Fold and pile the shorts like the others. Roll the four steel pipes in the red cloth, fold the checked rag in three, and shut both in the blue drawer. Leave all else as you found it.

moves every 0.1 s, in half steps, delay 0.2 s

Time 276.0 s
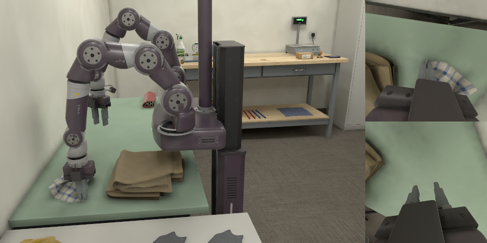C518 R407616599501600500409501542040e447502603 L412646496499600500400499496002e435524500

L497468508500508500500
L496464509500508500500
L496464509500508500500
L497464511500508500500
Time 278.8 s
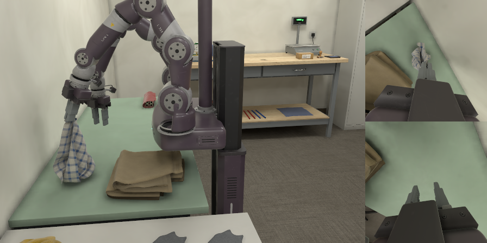C518 R408616600501600500409501542040e447502603 L401581521458591503431466564002e479489513

L494444528493520522500
L495444530493520522500
L495446530492518520500
L496448527494516519500
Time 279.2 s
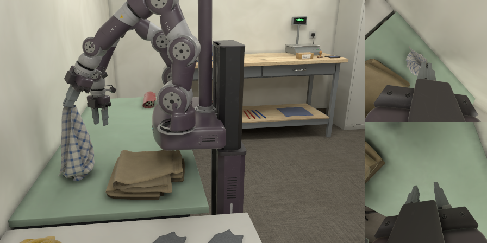C518 R408616600501600500409501542040e447502603 L399569527445583506447460575002e488487513

L495450525494516519500
L497456524494516519500
L498460522495514516500
L497464520497512515500
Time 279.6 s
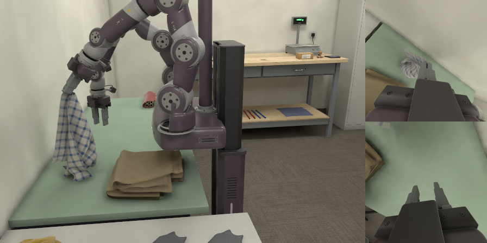C518 R408616600500600500409501542040e447502603 L398559532435575509462458582002e495486512

L498468517496510513500
L500476513497508511500
L500482509497506506500
L500488504497504504500
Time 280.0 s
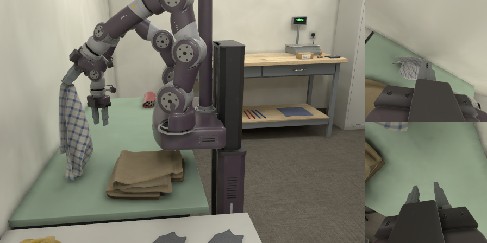C518 R408616600500600500409501542040e447502603 L397551536428568512474457586002e499486511

hold
L503498501501502502500
hold
hold
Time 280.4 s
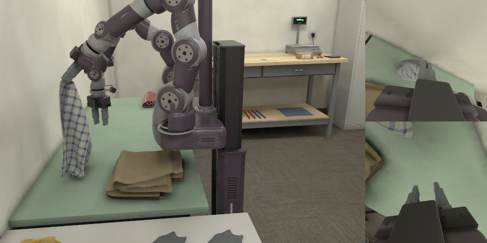C518 R408616600500600500409501542040e447502603 L397550537427567513477458588002e500486510

hold
hold
hold
hold
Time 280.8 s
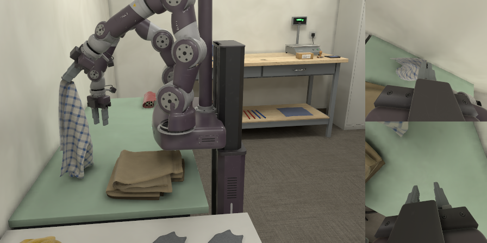C518 R408616600500600500409501542040e447502603 L397550537426566514478457588002e501485510

hold
hold
hold
hold
